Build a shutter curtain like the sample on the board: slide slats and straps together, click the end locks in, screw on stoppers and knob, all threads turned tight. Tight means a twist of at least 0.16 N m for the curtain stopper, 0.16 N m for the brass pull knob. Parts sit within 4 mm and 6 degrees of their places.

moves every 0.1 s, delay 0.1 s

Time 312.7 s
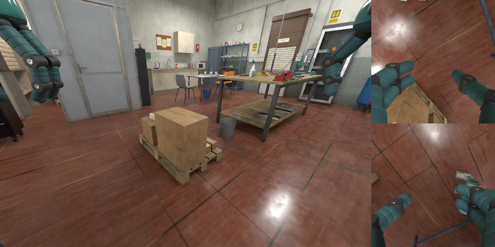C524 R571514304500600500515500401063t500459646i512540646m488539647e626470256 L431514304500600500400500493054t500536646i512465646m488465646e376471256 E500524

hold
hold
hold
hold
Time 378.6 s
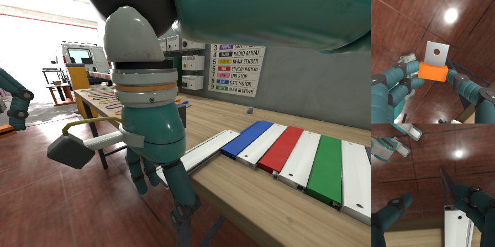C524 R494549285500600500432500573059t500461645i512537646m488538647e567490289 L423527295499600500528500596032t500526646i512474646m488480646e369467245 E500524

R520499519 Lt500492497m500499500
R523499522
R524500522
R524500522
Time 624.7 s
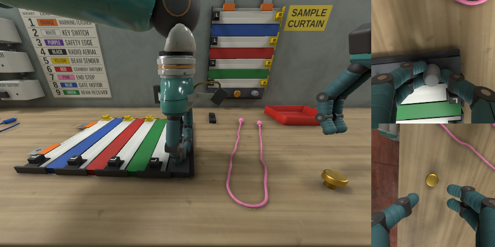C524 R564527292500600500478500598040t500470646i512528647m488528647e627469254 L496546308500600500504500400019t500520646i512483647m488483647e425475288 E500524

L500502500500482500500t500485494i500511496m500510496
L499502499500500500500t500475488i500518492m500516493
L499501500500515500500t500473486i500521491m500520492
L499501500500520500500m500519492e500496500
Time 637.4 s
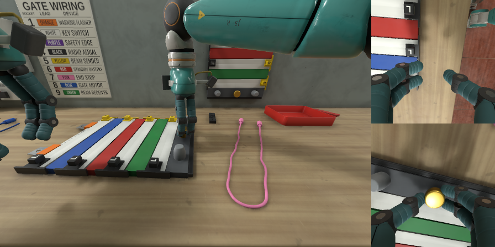C524 R499542330500600500504500400020t500482646i512519646m488519647e559494288 L440528289500600500499500400029t500524645i512478646m488477646e376458254 E500524

R501500500500555500500e500504499
R501500500500555499500
R501500500500555499500e500502499
R501500499500555500500e503497501
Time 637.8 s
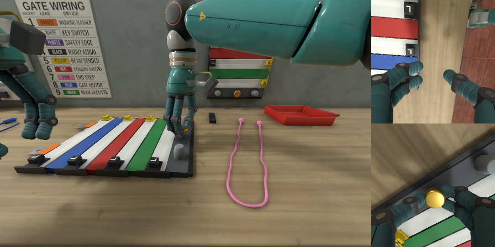C524 R499542330500600500429500430020t500482646i512519646m488519647e559496287 L440527289500600500499500400029t500524645i512478646m488477646e376458254 E500524

R501500499500555500500
R501501499500555500500
R500501499500551500500t500509497i500493498m500493498
R500501499500532499500t500503499i500498499m500497499
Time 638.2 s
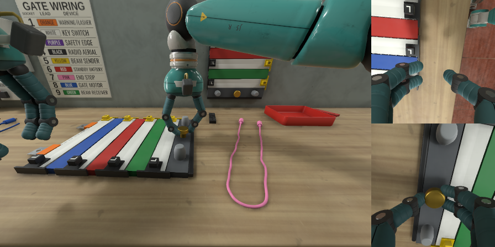C524 R500543329499600500400499504020t500482646i512519646m488519647e559497287 L440527289500600500499500400029t500524645i512478646m488477646e376458254 E500524

R500501500499512499500t500499500i500501500m500501500
Rt500498500i500502500m500502500
R501501500500500500500t500497500i500503500m500503500
Rt500497500i500503500m500503500
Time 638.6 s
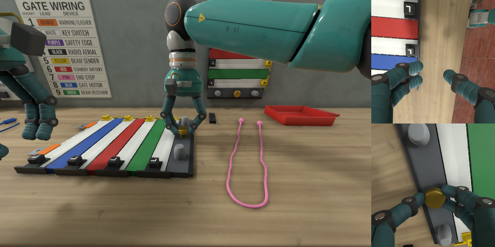C524 R499543329500600500403500524024t500479646i512520647m488521647e558498287 L440528289500600500499500400029t500524645i512478646m488477646e376458254 E500524

Ri500503500
R500499500500496500500
R499499500500477500500t500498500i500501500m500499500
R499500501500457501500t500499500i500499500m500499500
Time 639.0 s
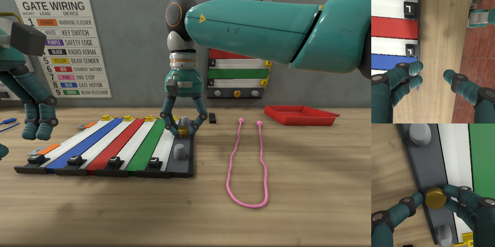C524 R500543329500600500401500517029t500477646i512523647m488523647e559497287 L440527289500600500499500400029t500524645i512478646m488477646e376458254 E500524

R500500501500448501500
R500500501500446500500
R499499501500445500500t500500499
R500500500500445500500
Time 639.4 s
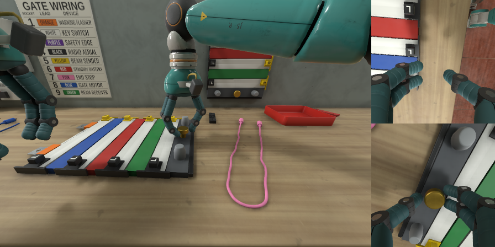C524 R499543329500600500418500442029t500476646i512523647m488523647e560493288 L440527289500600500499500400029t500524645i512478646m488477646e376458254 E500524

R499500500500446501500
R499500500500446501500
R500500500500446500500
R500500500500446500500
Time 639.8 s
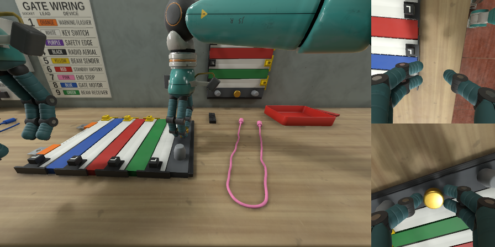C524 R499543329500600500497500400029t500476645i512522647m488523647e561490289 L440527289500600500499500400029t500524645i512478646m488477646e376458254 E500524

R499500500500445500500
R499500500500445500500
R499500500500446500500e500498501
R500499500500446501500
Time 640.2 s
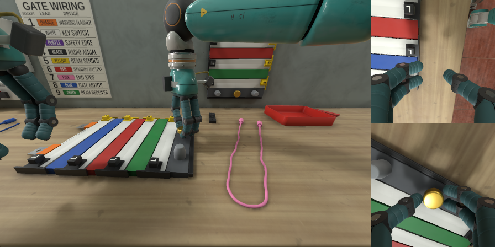C524 R499543329500600500564500423029t500476645i512522647m488523647e561487290 L440527289500600500499500400029t500524645i512478646m488477646e376458254 E500524

R500500499499446500500
R500499500500446500500
R500501499500445501500
R500500500500445500500
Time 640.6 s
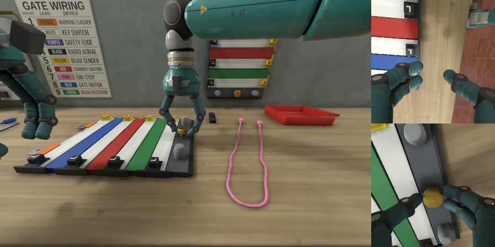C524 R499543329500600500600500505029t500476645i512522647m488523647e562485290 L440527289500600500499500400029t500524645i512478646m488477646e376458254 E500524

R500500500500446500500
R500500499500446501500
R501500499500446500500
R500499500500446500500
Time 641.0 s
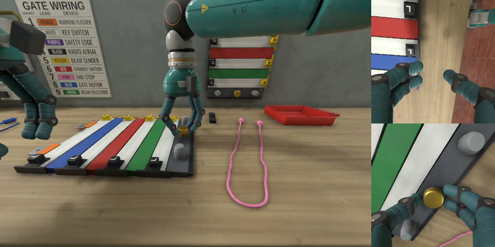C524 R499543329500600500572500570029t500476645i512522647m488523647e562483290 L440527289500600500499500400029t500524645i512478646m488477646e376458254 E500524

R500500500500446500500
R501500500500445500500t500503500i500496500m500496500
R501500500499445500500t500504500i500495500m500495500
R501500500499446500500t500504500i500495500m500495500e500501499
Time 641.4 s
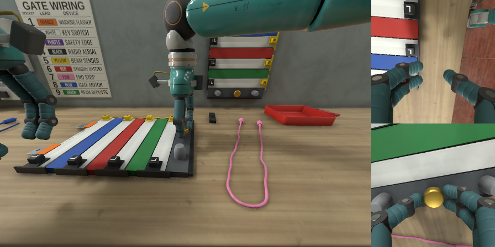C524 R499542329500600500497500600026t500477645i512521647m488521647e562481291 L440527289500600500499500400029t500524645i512478646m488477646e376458254 E500524

R500500500500446500500t500504500i500499500m500495500
R500501500500449500500t500501500i500498500m500499500
R500501500500469500500t500505498i500494498m500497498
R500500499500493500500t500508497i500491497m500494497
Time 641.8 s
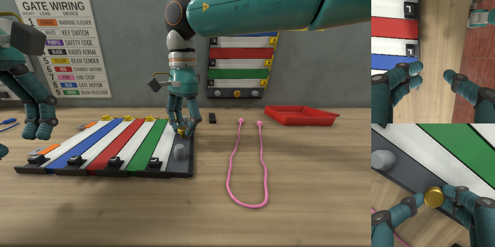C524 R499543329500600500428500570022t500480645i512520647m488518647e562481290 L440527289500600500499500400029t500524645i512478646m488477646e376458254 E500524

R500500499500522500500t500509497i500491497m500493498
R500500500500544500500m500493498
R499500500500553500500t500509497i500491497m500492498
R499500500500555500500
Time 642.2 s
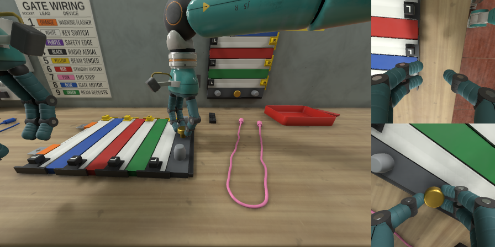C524 R499543329500600500464500593021t500480645i512519647m488517646e562482290 L440527289500600500499500400029t500524645i512478646m488477646e376458254 E500524

R499500500500555500500t500510497
R499500500500555500500
R499500500500555500500
R500500501500555500500e499507499
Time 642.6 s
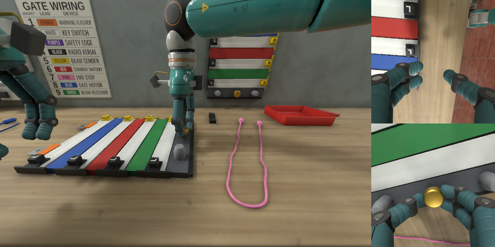C524 R499543329500600500545500589020t500480645i512518646m488517646e562483290 L440527289500600500499500400029t500524645i512478646m488477646e376458254 E500524

R500500501500555500500
R500501501500556499500
R500501501501555499500
R500500501501555500500
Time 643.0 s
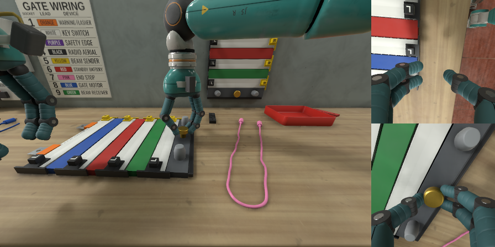C524 R499543329500600499596500527020t500480645i512518646m488517646e561485290 L440527289500600500499500400029t500524645i512478646m488477646e376458254 E500524

R501500501500555500500
R501501501500555499500
R501501501500555499500
R501501501500556500500
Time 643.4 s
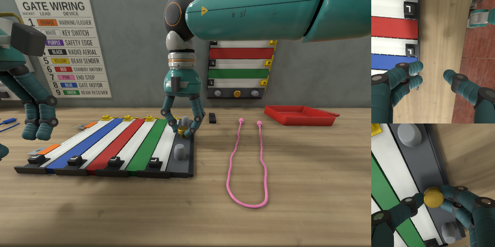C524 R499543329500600500585500447020t500480645i512518646m488517646e561487290 L440528289500600500499500400029t500524645i512478646m488477646e376458254 E500524

R501501501500555500500e499508499
R501501501500555499500
R501501500500555499500
R501501500500555500500
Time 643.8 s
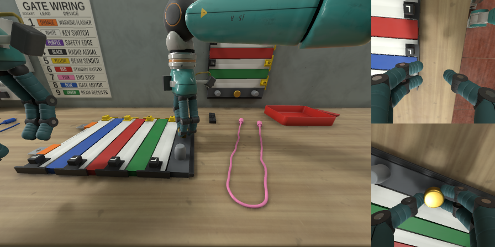C524 R499543330500600500517500401020t500480645i512518646m488517646e561489289 L440527289500600500499500400029t500524645i512478646m488477646e376458254 E500524

R502501500500555500500
R502501499500556500500
R501501499499556500500
R501501499499555500500e496510498
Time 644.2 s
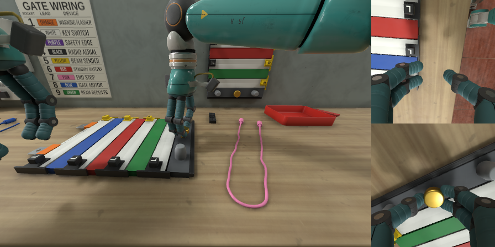C524 R499543330499600500430500428020t500480645i512518646m488517646e561492288 L440527289500600500499500400029t500524645i512478646m488477646e376458254 E500524

R501501499500555499500
R500501498500555499500
R500501498500555500500
R500501499500551500500t500508497i500494498m500495498
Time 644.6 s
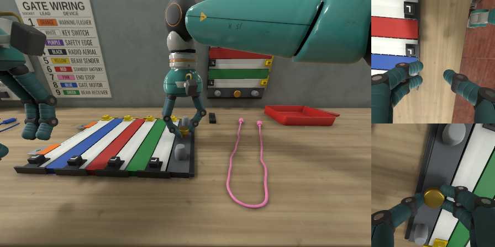C524 R500543329500600500400500493020t500480645i512518646m488517646e559496287 L440527289500600500499500400029t500524645i512478646m488477646e376458254 E500524

R500501499499532500500t500503499i500498499m500498499
R499501499499512500500t500499500i500501500m500501500
Rt500497500i500502500m500502500
Rt500497500i500503500m500503500
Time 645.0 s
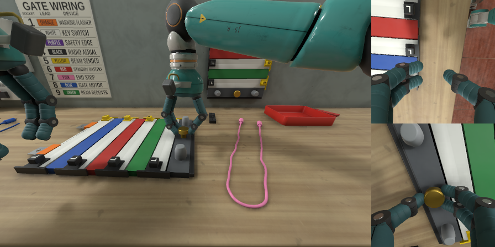C524 R500543329500600500405500533023t500479645i512520646m488519646e559497287 L440527289500600500499500400029t500524645i512478646m488477646e376458254 E500524

Rm500502500
hold
R500499500500496500500m500501500
R500499500500476500500m500502500
